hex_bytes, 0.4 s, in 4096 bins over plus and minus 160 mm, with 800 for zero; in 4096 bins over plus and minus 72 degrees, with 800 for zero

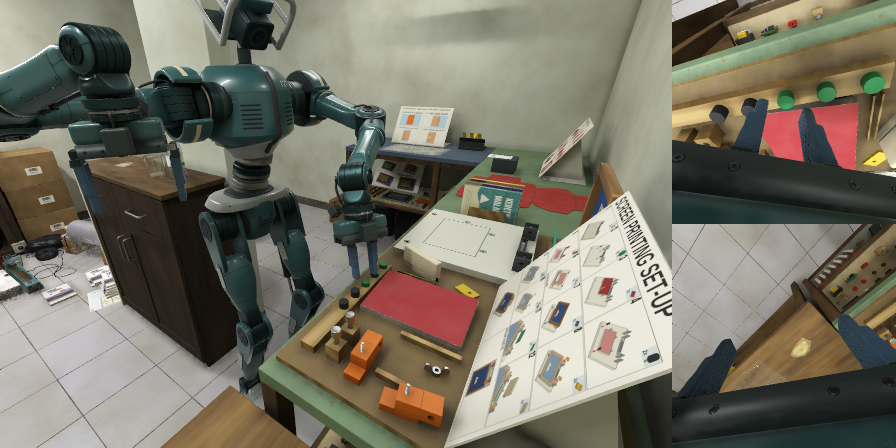R -317 169 472, 1 100 0, 92 -1 40, 110. L 61 385 586, 11 97 -24, 90 0 44, 34. Base. Camera 450, 0 42 91, 100 1 0

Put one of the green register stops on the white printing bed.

8008008008008008000008068118ED800800800B01800800800
